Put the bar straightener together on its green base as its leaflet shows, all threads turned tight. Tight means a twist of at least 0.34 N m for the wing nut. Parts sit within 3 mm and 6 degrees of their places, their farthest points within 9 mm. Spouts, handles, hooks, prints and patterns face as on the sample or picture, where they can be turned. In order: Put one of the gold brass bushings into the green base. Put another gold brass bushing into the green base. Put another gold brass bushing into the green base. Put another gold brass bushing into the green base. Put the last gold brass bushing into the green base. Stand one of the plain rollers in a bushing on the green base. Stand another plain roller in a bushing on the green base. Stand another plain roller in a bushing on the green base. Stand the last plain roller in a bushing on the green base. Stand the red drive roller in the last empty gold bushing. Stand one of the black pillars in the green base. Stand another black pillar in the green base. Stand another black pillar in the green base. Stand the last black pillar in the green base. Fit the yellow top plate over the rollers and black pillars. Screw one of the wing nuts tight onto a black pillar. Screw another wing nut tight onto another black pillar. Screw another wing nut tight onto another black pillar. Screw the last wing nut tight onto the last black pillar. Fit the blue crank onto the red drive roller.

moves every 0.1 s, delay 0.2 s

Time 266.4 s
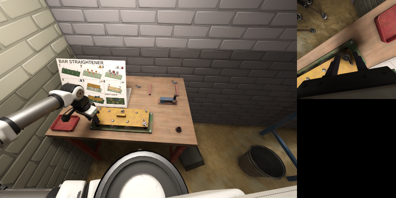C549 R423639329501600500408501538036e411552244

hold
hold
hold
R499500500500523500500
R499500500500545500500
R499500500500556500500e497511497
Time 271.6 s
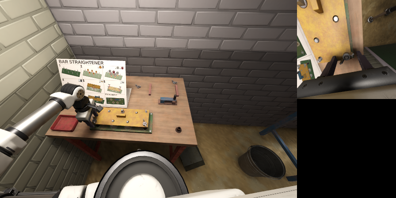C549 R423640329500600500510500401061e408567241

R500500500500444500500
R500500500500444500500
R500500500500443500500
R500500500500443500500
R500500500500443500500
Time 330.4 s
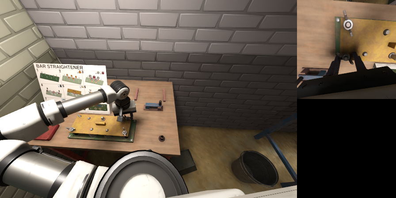C549 R470640333500600500402500478040e411561268

R500485500
R501473502500498500500
R502464506500496500507
R504465516500491500500
R506473525500487500500
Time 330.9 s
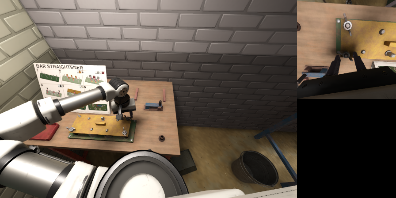C549 R470632333500600500403500477040e412556267

R509483534500483500500
R509491538500482500500
R508497541500481500500
R504500541500481500500
R499500541500481500500
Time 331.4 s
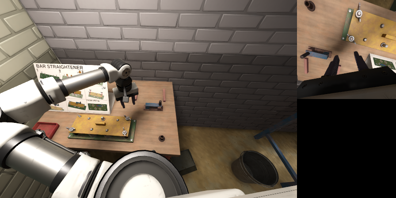C549 R473622346500600500410500456047e416551278

R495500541501481500500
R491500540501481500500
R487500540501481500500
R483500539500481500500
R482500537500481500500
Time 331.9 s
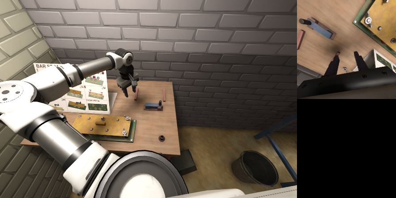C549 R472622367501600500430500429047e423552293

R480500536501481501500
R479501536501481501500
R479503536501481500500
R479506535500481500500
R480512533500483500500
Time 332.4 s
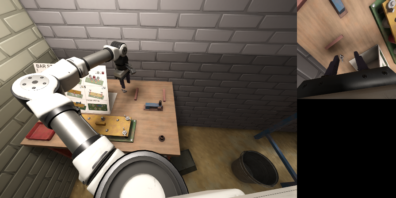C549 R463622386500600500458500409047e429555303

R482517529501486501500
R488519519501491501500
R494516510
R498510503
hold
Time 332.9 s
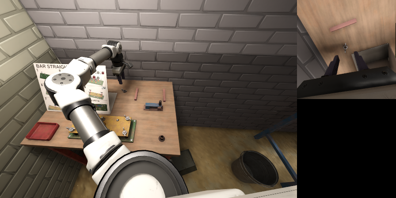C549 R454629401500600499485500401047e437563314

hold
hold
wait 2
Re504488502
Re508477502
Re512471503
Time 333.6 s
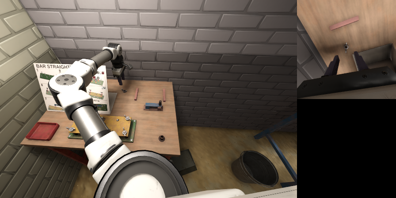C549 R453631402500600500484500401047e437563314

Re514472503
Re516473504
R500500499e517474504
R499500499500499499500e518477505
Re519479505
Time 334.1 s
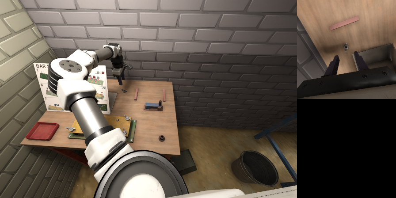C549 R454631402500600500484500401047e443550315

Re520482506
Re521483506
hold
hold
hold
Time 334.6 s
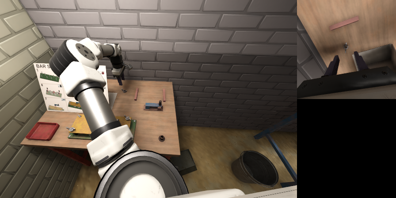C549 R454631402501600500485500401047e453540317

hold
hold
R501507501499500501500
R501516502e497513505
R501531502e489526505
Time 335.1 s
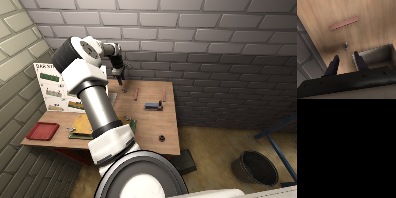C549 R453631402501600500485500401047e454539318

R500541501e482535503
R500545500e483538503
R500539501e486535501
R500529500e490528501
R500519500e495517500
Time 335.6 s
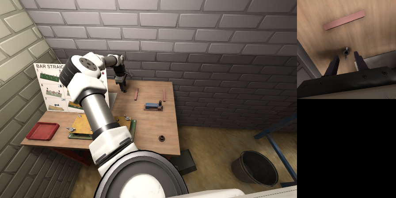C549 R454650403500600499485499401047e448556320

R500509500e498507500
hold
hold
R500500500500500500460
R500500500500500500460
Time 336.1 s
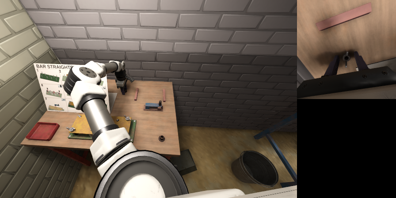C549 R454656403500600499485499401047e446561320

R500500500500500500460
hold
R500499500500500500460
R500499500500500500472
hold
R500500500
hold
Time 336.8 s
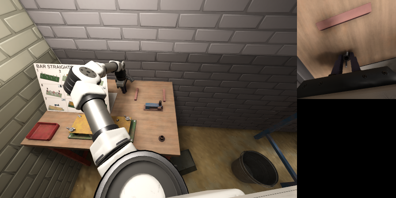C549 R454656402500600499485499401022e446561320

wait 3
R500492500e496500497
R500482500e494496494
R501467498500497500500e493486491
R503454495500494500500e491480488
R508448487500489500500e489472482
R513450479500485500500e485473477
R520459468500482500500e480477472
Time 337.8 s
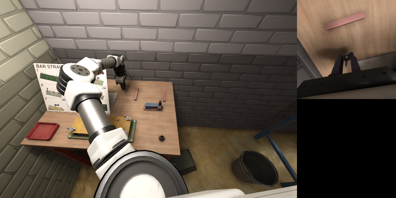C549 R454644402500600500489500401022e443556317

R525470459499481500500e475488469
R527483451499481500500e472499468
R524493448499482500500e471507468
R511499447500482500500e472504464
R495500448500482499500e471507459
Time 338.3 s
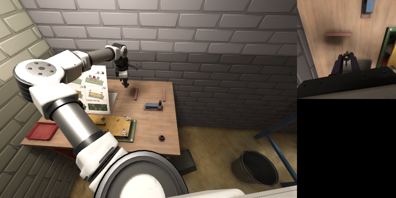C549 R464625385499600500519500402022e432547303

R476500452499481499500e472505454
R462501458499481499500
R452501466499481500500
R448501472499481500500
R445500477500481500500
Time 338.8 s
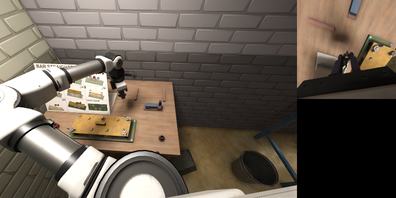C549 R459624360499600500549500413022e418549281

R443500479500481500500
R443501481500482500500
R443502482500482500500
R443504482500481501500
R444506482500482501500
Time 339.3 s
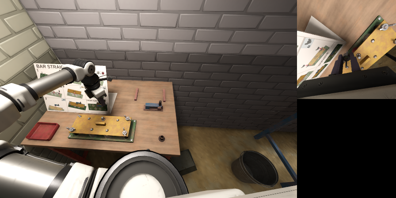C549 R431624348500600500575500434022e413548262

R447510483500485501500
R453515485500489500500
R468517490500494500500
R483516495500497500500
R494509499
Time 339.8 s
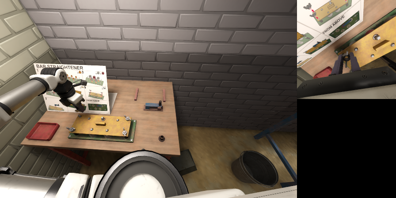C549 R404629339500600500591500458022e411551251

hold
hold
R501500500
hold
hold
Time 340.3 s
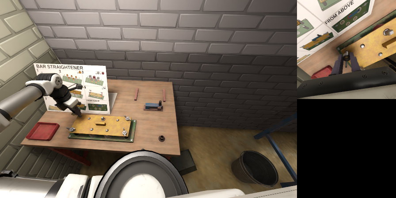C549 R399633338500600500592500460022e410554251

R500504499
R499508498500501500500
R499509499
R500507500
R501507500
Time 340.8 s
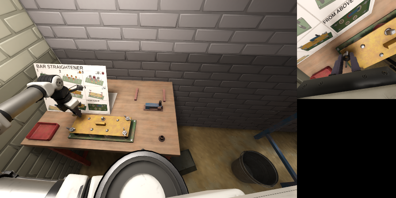C549 R399635337500600500591500459022e410555251

R500508500
R500508500
R500506500
hold
hold
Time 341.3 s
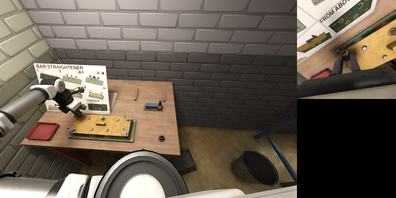C549 R399639338500600500591500459022e409557251

R500503500499520501500
R500503500499541500500
R500503500500552500500
R500503500500553500500
R500503500500553500500
R499503500500553500500
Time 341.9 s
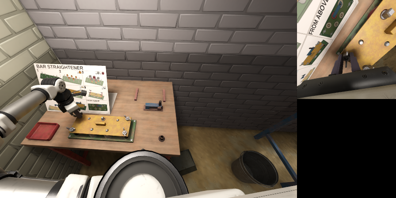C549 R399639338500600499565500424021e409559251

R499503501499553500500
R499503501499553499500
R499503501499553499500
R499503501499553500500
R499503502499553500500
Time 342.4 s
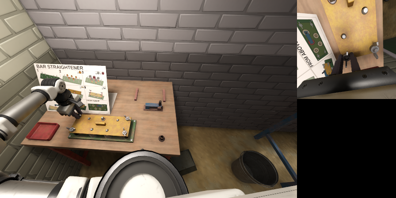C549 R399639337500600500478500402022e408562250

R499503502499553500500
R499503502500553500500
R500503502500550500539
R500501502500533500500
R500500503
